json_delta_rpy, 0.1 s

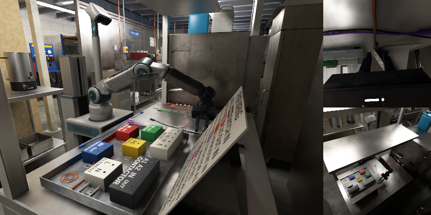R 734 -101 47, 8 -82 -57, 100 9 0, 28. Base. Camera 865 -839 356, -39 88 -28, 91 41 1

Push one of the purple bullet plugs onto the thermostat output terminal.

{"arm": {"position": {"x": 0.1, "y": -6.5, "z": -6.2}, "rotation": {"roll": -0.4, "pitch": -0.3, "yaw": -0.4}, "grip": 0.20}}
